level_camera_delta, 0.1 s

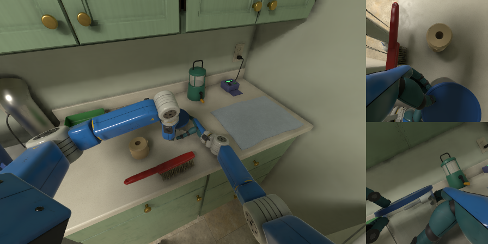R -17 552 550, -95 26 16, 9 -26 96, 96, tips 16 -19 120, 21 111 121, 4 106 125. L -47 490 483, 16 58 80, 11 -82 56, 14, tips 16 -34 124, 21 -63 125, 5 -63 125. Base. Camera 589, 0 69 72, 100 0 0

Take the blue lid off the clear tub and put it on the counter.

R498501501500501500500t497532505i499472506m500484501 L500500498500500500487t499494498i500503499m500499500 B500500500
